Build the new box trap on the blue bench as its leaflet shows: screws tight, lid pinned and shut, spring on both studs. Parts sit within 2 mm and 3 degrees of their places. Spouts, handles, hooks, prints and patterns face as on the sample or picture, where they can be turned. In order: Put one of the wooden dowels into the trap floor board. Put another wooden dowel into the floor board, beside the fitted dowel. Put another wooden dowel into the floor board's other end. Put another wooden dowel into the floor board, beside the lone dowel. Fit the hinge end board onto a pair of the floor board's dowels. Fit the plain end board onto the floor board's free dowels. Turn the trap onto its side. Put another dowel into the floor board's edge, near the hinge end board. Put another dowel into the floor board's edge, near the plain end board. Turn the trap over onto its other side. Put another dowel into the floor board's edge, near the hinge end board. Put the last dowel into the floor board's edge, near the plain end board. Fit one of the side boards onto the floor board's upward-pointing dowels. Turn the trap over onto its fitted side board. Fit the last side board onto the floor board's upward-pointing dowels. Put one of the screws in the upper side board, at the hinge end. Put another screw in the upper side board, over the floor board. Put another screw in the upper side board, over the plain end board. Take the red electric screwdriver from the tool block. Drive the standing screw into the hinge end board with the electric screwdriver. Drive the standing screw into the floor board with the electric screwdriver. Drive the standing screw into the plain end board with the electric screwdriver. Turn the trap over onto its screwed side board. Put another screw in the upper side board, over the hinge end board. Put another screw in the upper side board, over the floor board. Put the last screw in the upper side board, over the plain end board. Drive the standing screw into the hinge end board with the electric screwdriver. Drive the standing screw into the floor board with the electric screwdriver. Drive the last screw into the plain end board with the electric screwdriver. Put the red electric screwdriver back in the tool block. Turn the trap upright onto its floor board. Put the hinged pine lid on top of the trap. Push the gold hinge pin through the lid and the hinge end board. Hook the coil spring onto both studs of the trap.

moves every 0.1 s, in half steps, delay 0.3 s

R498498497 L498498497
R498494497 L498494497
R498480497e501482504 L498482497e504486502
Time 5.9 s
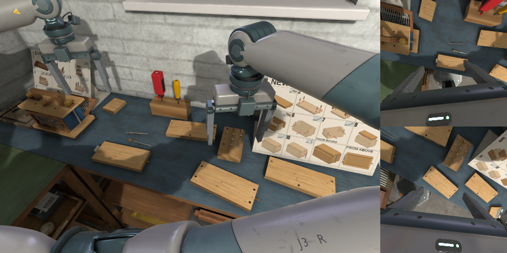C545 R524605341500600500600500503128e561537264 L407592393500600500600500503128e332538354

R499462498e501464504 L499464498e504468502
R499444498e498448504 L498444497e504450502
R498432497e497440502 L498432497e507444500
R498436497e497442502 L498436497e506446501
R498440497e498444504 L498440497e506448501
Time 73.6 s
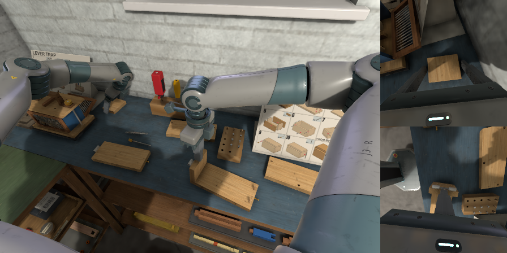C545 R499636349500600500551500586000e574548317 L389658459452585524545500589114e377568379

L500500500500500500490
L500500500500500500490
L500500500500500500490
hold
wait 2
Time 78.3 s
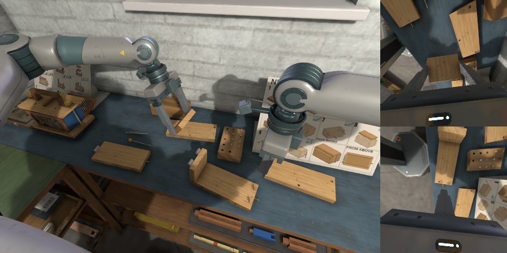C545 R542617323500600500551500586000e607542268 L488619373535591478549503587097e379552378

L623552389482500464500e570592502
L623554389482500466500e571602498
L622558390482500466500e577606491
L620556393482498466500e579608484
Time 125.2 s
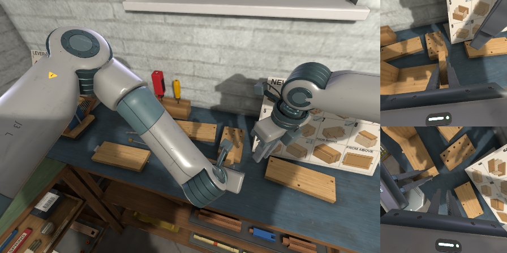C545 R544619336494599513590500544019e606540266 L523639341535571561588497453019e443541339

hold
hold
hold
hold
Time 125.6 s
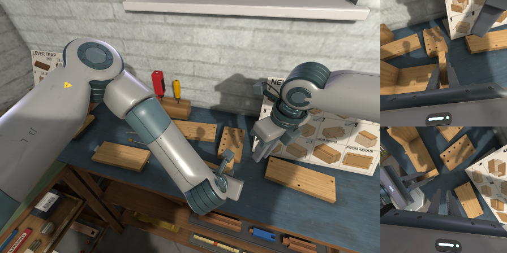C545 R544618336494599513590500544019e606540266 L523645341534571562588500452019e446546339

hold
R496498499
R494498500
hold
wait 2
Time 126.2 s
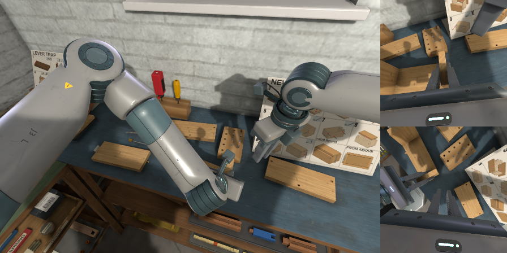C545 R544619336494599513590500544019e606540266 L523645341534571562588500452019e446546339

hold
L497502499500500500531
hold
hold
hold
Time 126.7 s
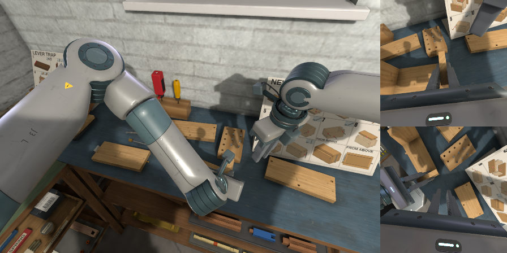C545 R543619336494599513590500544019e606540267 L523645341534571562588500452019e446546339

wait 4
L496498499
hold
hold
L496498499
hold
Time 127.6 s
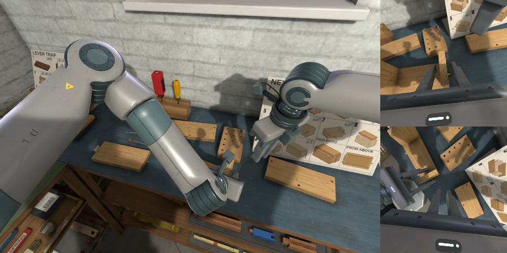C545 R543619336494599513590500544019e606540267 L523646341534571562588500452050e446546339

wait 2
R494500502496506501531 L492488490
R489504504491512503500 L487476481
R482510508480524509500 L480460467
R473516513468536513500 L475448458
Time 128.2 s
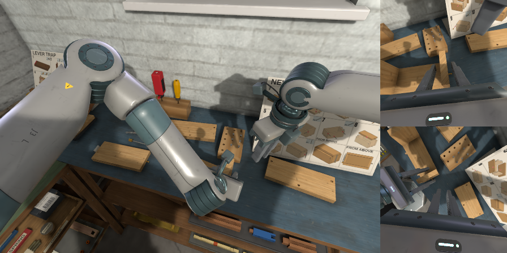C545 R543619336494599513590500544019e606540267 L523646341534571562588500452050e446546339

R468520519458548514500 L471442451e498452488
R461524522451556512500 L470444453
R460524524448558509500 L468452468496500501500
R457526523445560506500e415538581 L461464492491500505500
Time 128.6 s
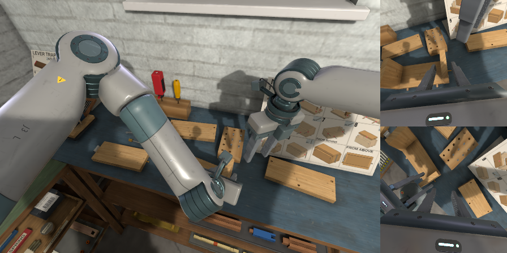C545 R541621338489599501595510529050e603542271 L520639335534571562587500452050e446542339

R458524525443558500500 L448472526482500510500
R458522525442556496500 L432474555473500515500
R460520524445552493500 L411474581465500520500
R465516520451544491500 L398470593459500522500
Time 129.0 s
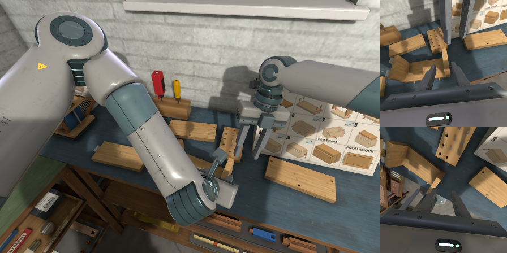C545 R535625342480595476598518491050e592547283 L515632331533573560587500451050e443534337

R473512513461532492500 L398468593458500520500
R482508508475522494500 L410468583460500520500
R491504503486512496500 L432474563469500515500e423482490
L455482542479500511500
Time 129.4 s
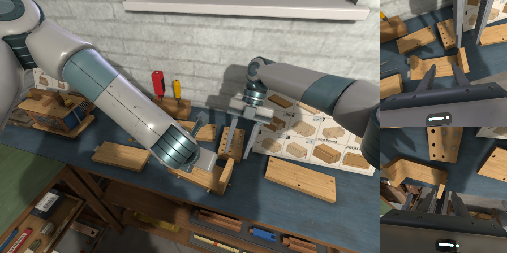C545 R528629346473584454591507459050e575556296 L500628345523587544587501452050e420525339

L475490521
hold
R501498496
hold
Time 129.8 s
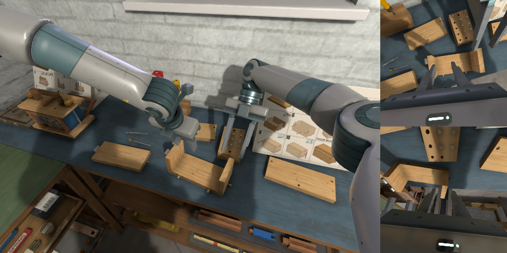C545 R526630347471581448588500452050e567560300 L489624355516595528587499452050e403520337

hold
hold
hold
hold
R503498495 L501498497
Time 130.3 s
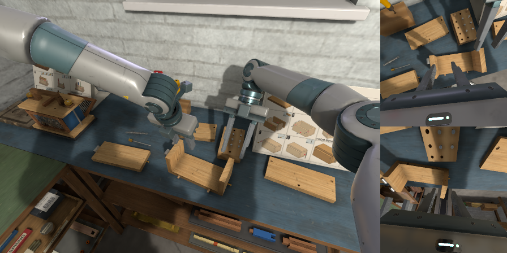C545 R526630347471581448588501452050e567560300 L488624356515595527588500452050e402520337

hold
hold
R501498496
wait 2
R497506491
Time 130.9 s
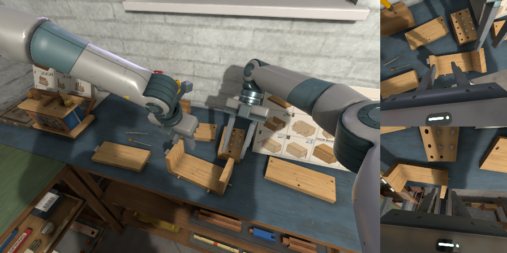C545 R527630347471581448588501452050e568560300 L488624356515595527588500452050e402520337

R495516485
R489530474499500498500
R485542469e512512492
R482548464e516516490
R481552462
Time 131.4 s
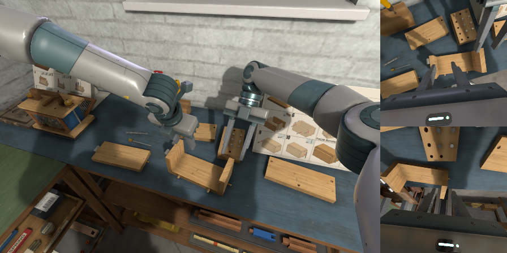C545 R526631346471581448588500452050e568561300 L488624356515595527588500452050e402520337

R481552462
R483550463
R485542469
R488532477
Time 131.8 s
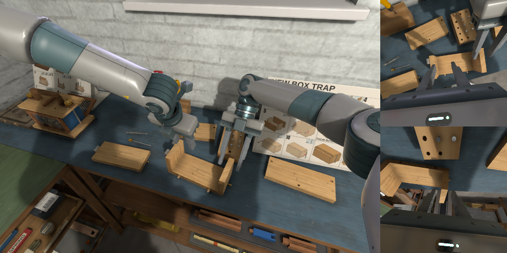C545 R523640340472581448588500452050e572562298 L488624356515595527588500452050e402520337

R493518485
hold
hold
R499498496502500499460
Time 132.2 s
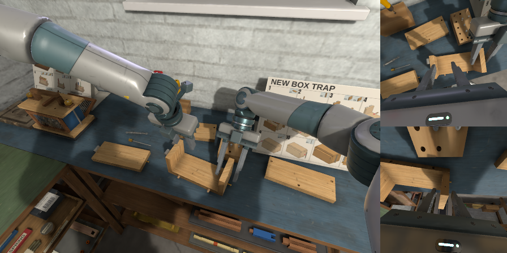C545 R521647336472581448588500452050e575566297 L488624356515595527588500452050e402520337

R499498496502500499460
R499498498500500500470
hold
R499498498500500500500
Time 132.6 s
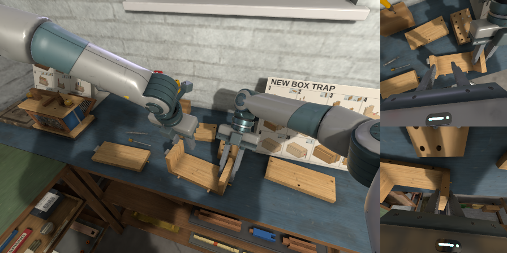C545 R521647335472581448588500452019e575567297 L488624356515595527588500452050e402520337

hold
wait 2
L487496500498500501500
L470492506496500501500
L436486517495500504500
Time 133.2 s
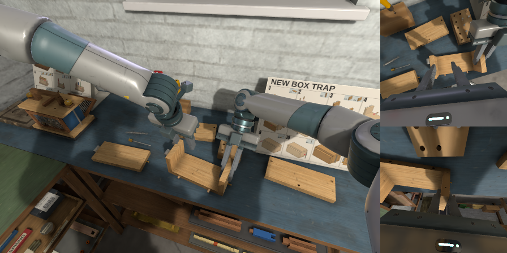C545 R521647335472581448588500452019e575567296 L488624356515595527588500452050e402520337

R499496498 L406482527493500504500
R499484498 L377476537489500506500
R499470498 L360474541487500506500e367538479
R499452498504500499500 L350472544486500509500
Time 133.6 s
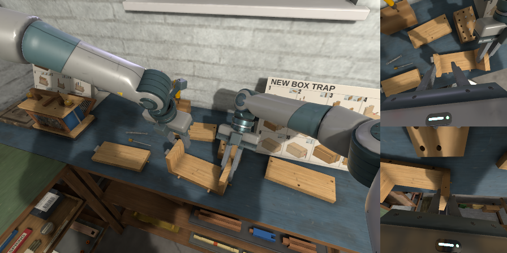C545 R521647335472581448588500452019e575567297 L482623358514596525588500452050e398520336

R500442500510500499500e512452492 L348470543486500509500
R503444503523500492500 L356470542488500508500
R504454507537500485500 L373474536490500508500
R501468510553500476500 L403480526492500507500e442528479
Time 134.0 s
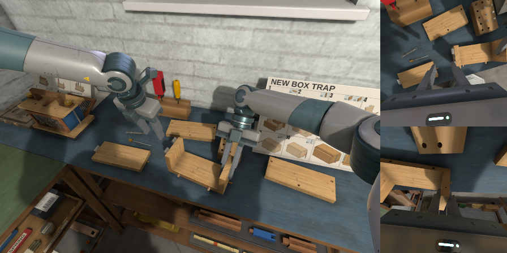C545 R521643336473582449588498452019e575565296 L459619366511598518587500452050e376524333

R496476512563500468500 L434486518e463532491
R485484511571498466500 L465492508497500503500e483526499
R477488512572498463500 Le495518504
R470494510572498463500
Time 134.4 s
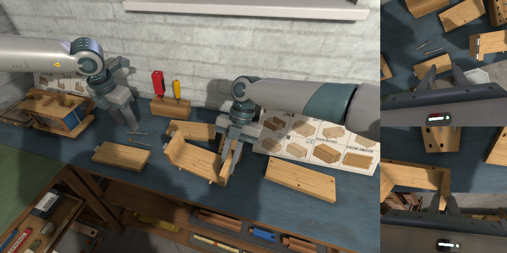C545 R521636337484593469587499451019e580552293 L438615372507599512587499451050e360529327

R470496510570498464500
R476500510570498464500
R483504512570496464500
R492512513572496463500
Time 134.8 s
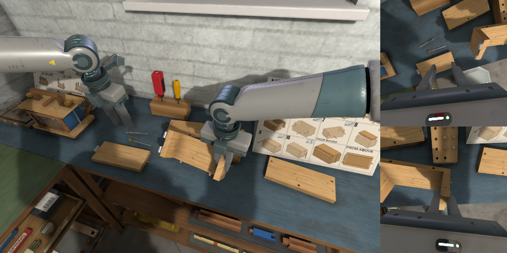C545 R517636340507599510587498451019e577533289 L435614373506599511587500451050e356532326

R496516514572496463500e416568558
R501518515571498466500e441628562
R503518514567500467500e458664558
R505522509554500473500e462646544
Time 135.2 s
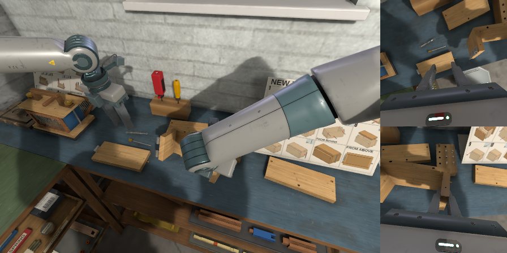C545 R515637342526586543587498451019e562525294 L435614373506599511587500451050e357532326

R503526503540500480500
R502532499523500488500
R499536498
R501534497
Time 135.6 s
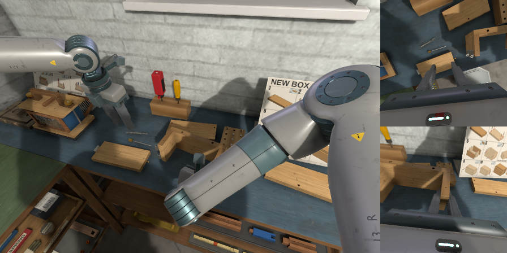C545 R516641344541555573587500451019e553547304 L435614373506599511587500451050e357532326

R501528497503500501500e509538501
Re510532499
hold
hold
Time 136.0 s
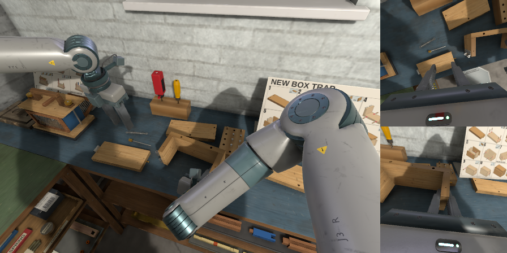C545 R515648344543548576587499452019e548558306 L435614373506599511587500451050e357532326

R501500497
hold
hold
R501502497500500500531
hold
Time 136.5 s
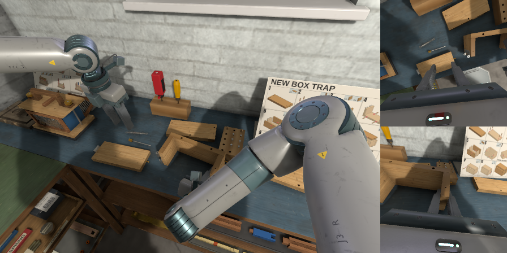C545 R515649344542548577588500452019e550561306 L435614373506599511587500451050e357532326

hold
hold
hold
hold
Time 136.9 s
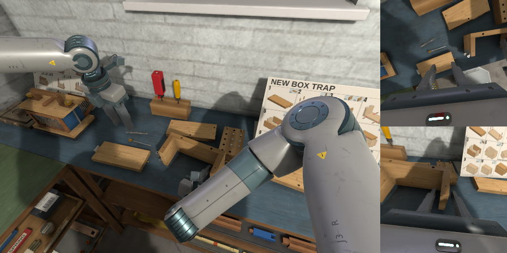C545 R515649344542548577588500452050e550562306 L435614373506599511587500451050e357532326

R496490487
R489482474
R479472456e482492504
R471464444e472494505
R466462437e468496506
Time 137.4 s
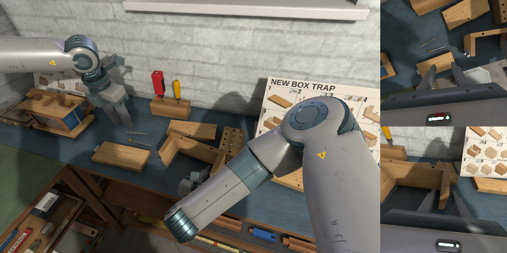C545 R515649344542548577588500452050e549562306 L435614373506599511587500451050e357532326

R469460439e470494506
R479460456496500501500
R492454482491500503500
R507440515481498506500
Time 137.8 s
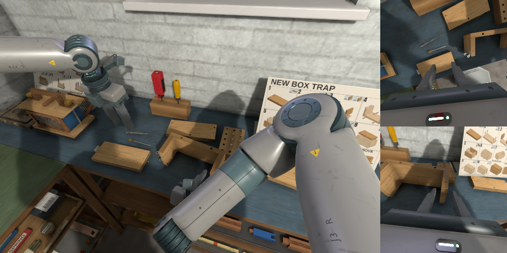C545 R510643335542548577588500452050e546561307 L435614373506599511587500451050e357532326

R518426536473498509500e582400466
R522420547472496511500e593392456
R522424545474496511469
R519446538478496510500
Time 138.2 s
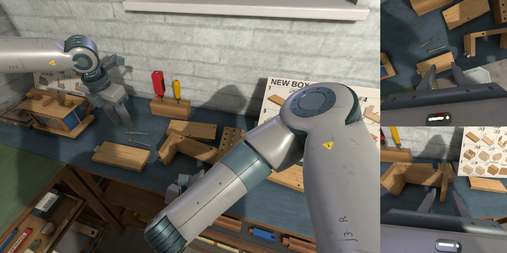C545 R508637332541552575588499452050e547555306 L435614373506599511587500451050e357532326

R520468535482496508500
R525488549480496509500
R532498571477496512500e557490470
R540504600469496515500
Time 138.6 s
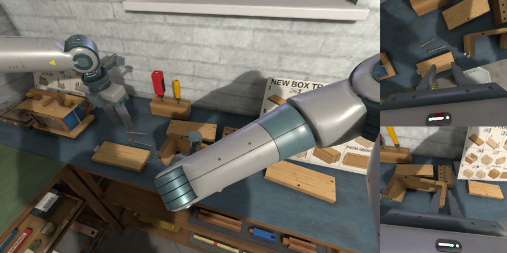C545 R512624341536567565589497454019e561539299 L435614373506599511587500451050e357532326

R547510621462494519500
R548522631458492520500
R549532633459490522500
R545542622461490522500e487564523
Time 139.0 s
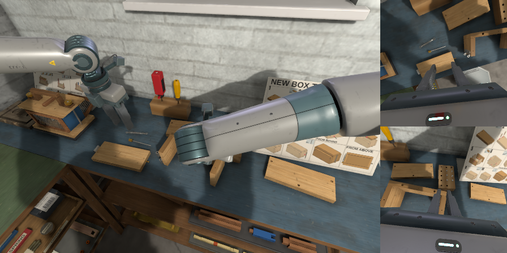C545 R517624354530578555590495457019e570536294 L435614373506599511587500451050e357532326

R541548609465492520500
R536548595470492517500e454592539
R531548580473494513500e443600538
R529544566477494512500e432590537
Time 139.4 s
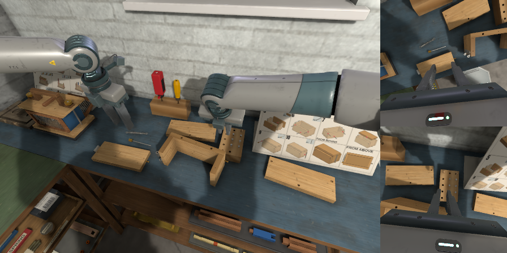C545 R525630376518592534592496462019e573544295 L435614373506599511587500451050e356532326

R525542557479496511500e413574537
R518534547484496510500
R514526535487496506500
R506516519492498503500
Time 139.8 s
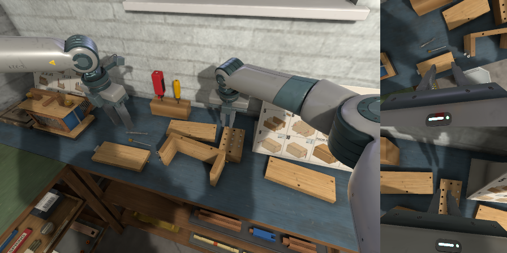C545 R531637390508598519594499466019e565558301 L435614373506599511587500451050e356532326

hold
R502502499500500500500
hold
hold
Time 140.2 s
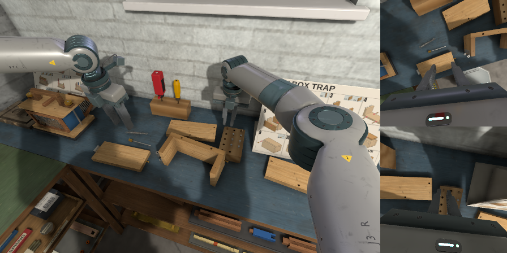C545 R533642397504599511595500467019e552565305 L435614373506599511587500451050e356532326

hold
R500506494
R500516494
R500526494
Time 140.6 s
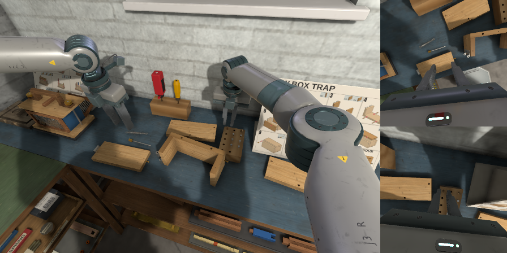C545 R533642397504599512595500468019e551566306 L435614373506599511587500451050e356532326

R501530496
R501528496
R501522496
R501514496
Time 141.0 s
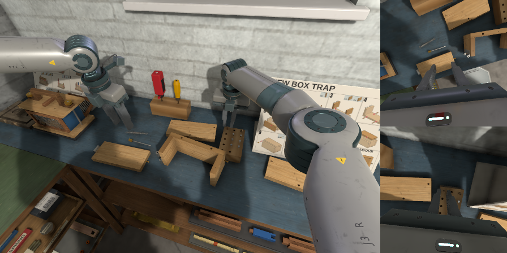C545 R533645397504599512595500468019e551567306 L435614373506599511587500451050e356532326

hold
hold
hold
R503498495500500500481
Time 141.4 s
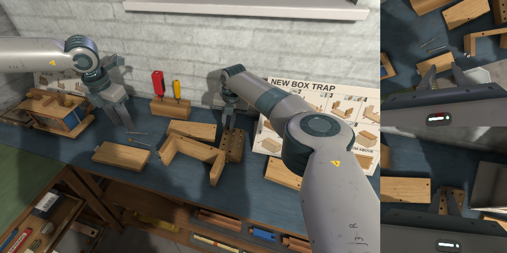C545 R533649397504599512595500468019e550570306 L435614373506599511587500451050e356532326

hold
hold
hold
hold
hold
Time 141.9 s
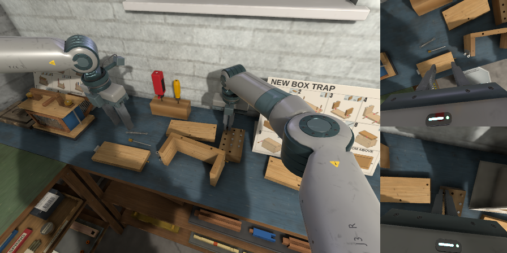C545 R533649397504599511595500468007e550571306 L435614373506599511587500451050e356532326

hold
hold
R502496493
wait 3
R501484496
R501470496
R500448494
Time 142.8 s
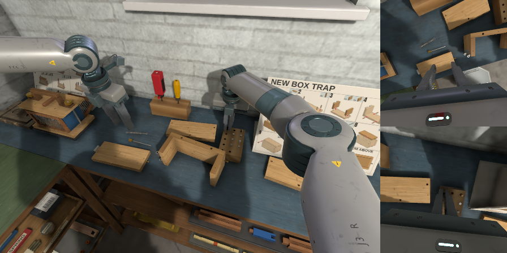C545 R533649396504599512595500468006e551570306 L435614373506599511587500451050e356532326

R496436493
R480438485502496499500
R462452475502490499500e511462496
R434462459504484499500e523464492
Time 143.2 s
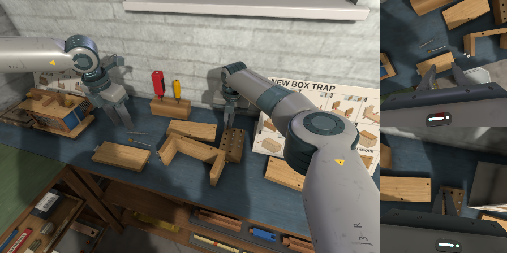C545 R533645396504599511595500468006e551568306 L435614373506599511587500451050e356532326

R406466445505478496500e518462492
R383464434505472496500e507464496
R373464429507470496500e494462500
R366460427507470496500
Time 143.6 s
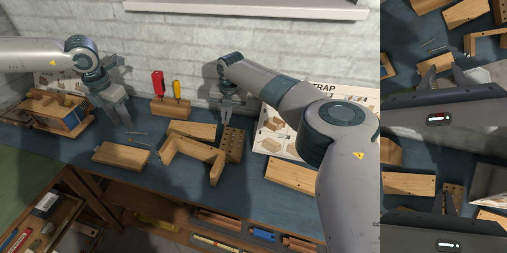C545 R528636394505599513596499472006e555561305 L435614373506599511587500451050e356532326

R365462425507470496500
R375464430506470494500
R390468438504474494500
R416474452503480497500
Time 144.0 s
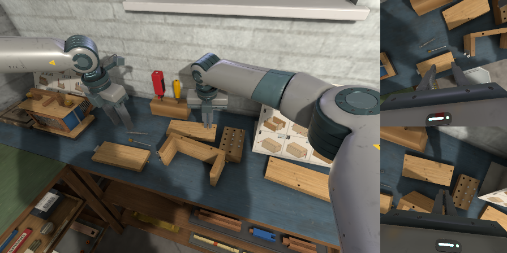C545 R507631383505598518599497488006e556554304 L435614373506599511587500451050e356532326

R442482467503488497500
R470490480502492499500
hold
hold
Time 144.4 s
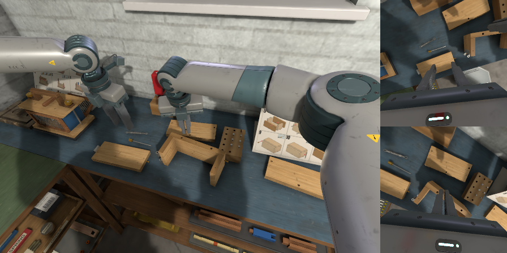C545 R488625372506597522600494503006e550549305 L435614373506599511587500451050e357532326

hold
hold
hold
R499498498
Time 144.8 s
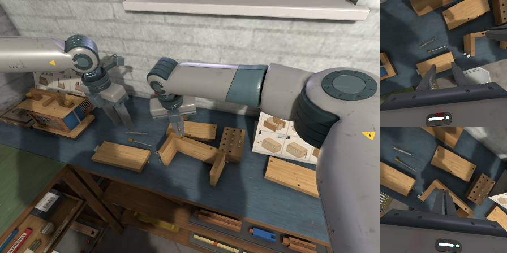C545 R484624370505597523600493506006e549548305 L435614373506599511587500451050e357532326

hold
hold
hold
R504506499
R504514501497500499500e491510503
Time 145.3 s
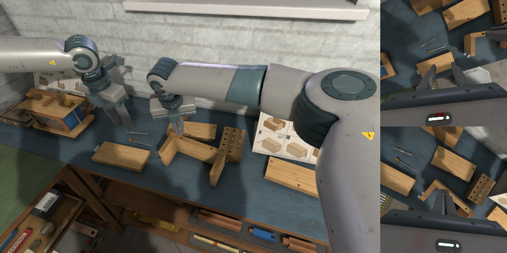C545 R483624371505597523600493506006e549548305 L435614373506599511587500451050e357532326

R504520501e489510504
R503518501
R502514499
R502512499
hold
